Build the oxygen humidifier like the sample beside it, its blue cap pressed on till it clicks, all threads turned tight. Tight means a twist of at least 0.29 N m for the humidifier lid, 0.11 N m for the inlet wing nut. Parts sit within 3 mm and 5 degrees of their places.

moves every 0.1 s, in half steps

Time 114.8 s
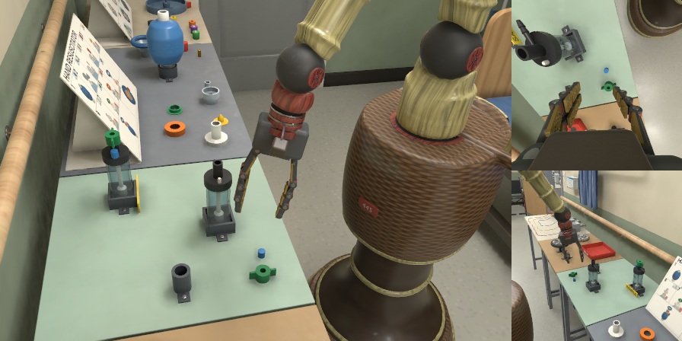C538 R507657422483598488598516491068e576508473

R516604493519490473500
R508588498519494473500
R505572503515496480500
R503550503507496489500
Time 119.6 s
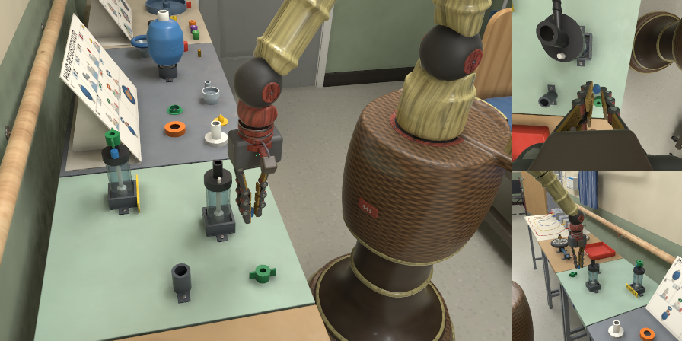C538 R501659428500600499592501538015e564515468

R433416553502448499500
R437422552502456499500
R450448541503472501500
R467474528503484501500
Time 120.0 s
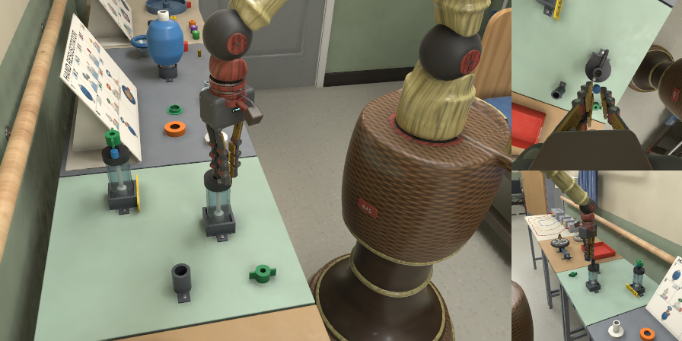C538 R489644437500600499577500564015e564511475

R486500515
R496508506500496500500
R501508502
R503502501
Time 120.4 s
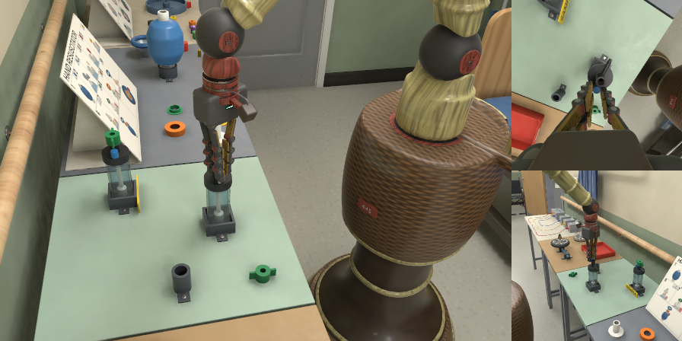C538 R486646439500600500574500567015e562512475

hold
hold
hold
hold
R500498500
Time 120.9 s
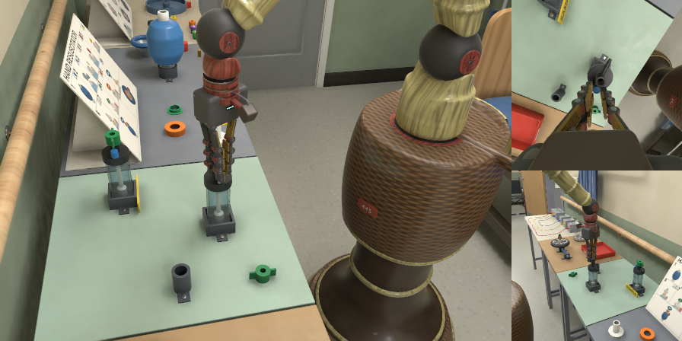C538 R487646439500600500574500567015e562512475

R500500500500504500500
R499504498500506500500
R502506499
R502508499501502502500
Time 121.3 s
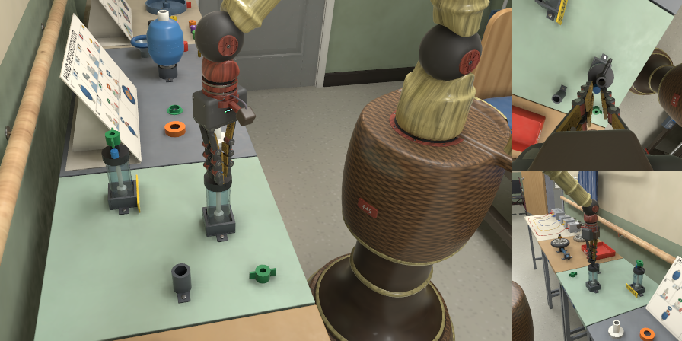C538 R486647439500600500576500565015e561512474

R503510501
R503510501
R503510501
R501508502
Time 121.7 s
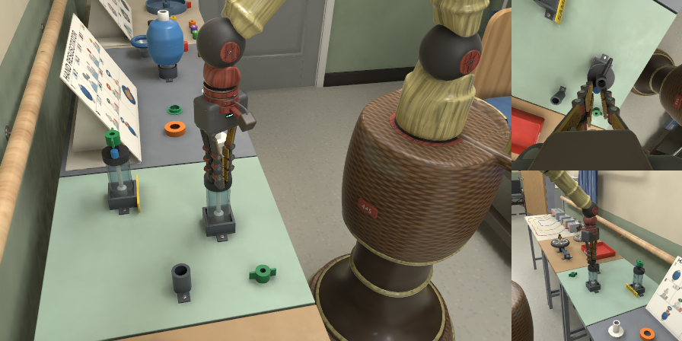C538 R486649439500600500576500564015e560513474

R501508502
R501510502
R503496501
hold
